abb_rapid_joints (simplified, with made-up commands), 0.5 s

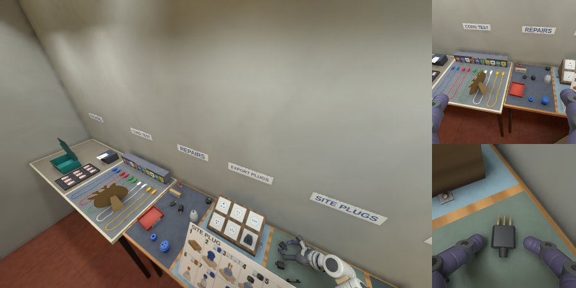R joints 11 -1 68 52 -47 -45 35, 378 -372 16, 61 27 -74, 41 -91 0, 45, tips 0 -31 146, 0 31 146. L joints 94 131 -68 116 -56 38 166, 264 534 554, 80 -33 -50, -38 -92 0, 126, tips 0 75 146, 0 -74 147. Torso joints 614. Base. Camera 102 -7 805, 84 -9 -54, -11 -99 0
T_ROB_R: MoveAbsJ [11.2,-1.4,67.8,51.6,-47.2,-44.7,35.4], v10, fine, tool0;
T_ROB_R: g_MoveTo 45.3;
T_ROB_R: Set_thumb [0.0,-31.4,146.1];
T_ROB_R: Set_index [0.0,30.6,146.4];
T_ROB_L: MoveAbsJ [94.2,130.7,-68.1,115.8,-55.5,38.2,165.6], v10, fine, tool0;
T_ROB_L: g_MoveTo 126.1;
T_ROB_L: Set_thumb [0.0,74.6,146.0];
T_ROB_L: Set_index [0.0,-74.1,146.5];
Set_torso [614.5];
Set_base [0.0,0.0,0.0];

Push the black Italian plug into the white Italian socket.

T_ROB_R: MoveAbsJ [12.0,8.4,73.8,28.0,-53.8,-33.3,26.3], v200, fine, tool0;
T_ROB_R: g_MoveTo 45.4;
T_ROB_R: Set_thumb [0.0,-31.4,146.2];
T_ROB_R: Set_index [0.0,31.1,146.3];
T_ROB_L: MoveAbsJ [94.2,130.7,-68.2,115.6,-55.5,38.2,165.4], v10, fine, tool0;
